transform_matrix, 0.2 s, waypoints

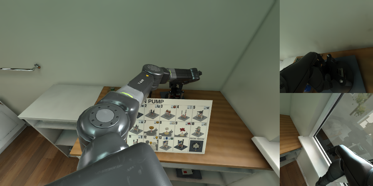R 443 -211 1308, 0 0 -100, 100 0 0, 96, tips 15 -12 123, 21 106 124, 4 106 125, -13 107 122, -28 104 102. L 553 564 944, 1 1 -100, 9 -100 -1, 17, tips 17 -24 106, 17 -68 108, 6 -44 67, -10 -42 60, -22 -40 55. Base. Head 65 41. Camera 29 78 1485, 32 69 -65, 91 -42 0
right matrix: 0.000 1.000 -0.001 0.443 1.000 0.000 -0.001 -0.211 -0.001 -0.001 -1.000 1.308; gripper: 0.096; thumb: 0.015 -0.012 0.123; index: 0.021 0.106 0.124; middle: 0.004 0.106 0.125; ring: -0.013 0.107 0.122; little: -0.028 0.104 0.102
left matrix: 0.996 0.088 0.013 0.553 0.088 -0.996 0.013 0.564 0.014 -0.012 -1.000 0.944; gripper: 0.017; thumb: 0.017 -0.024 0.106; index: 0.017 -0.068 0.108; middle: 0.006 -0.044 0.067; ring: -0.010 -0.042 0.060; little: -0.022 -0.040 0.055
base: 0.000 0.000 0.000
head: 1.136 0.712

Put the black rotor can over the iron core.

right matrix: 0.000 1.000 0.001 0.443 1.000 0.000 -0.002 -0.211 -0.002 0.001 -1.000 1.308
left matrix: 0.996 0.088 0.013 0.553 0.088 -0.996 0.013 0.563 0.014 -0.012 -1.000 0.944; gripper: 0.014; thumb: 0.017 -0.026 0.106; index: 0.018 -0.064 0.106; middle: 0.007 -0.044 0.067; little: -0.021 -0.040 0.055
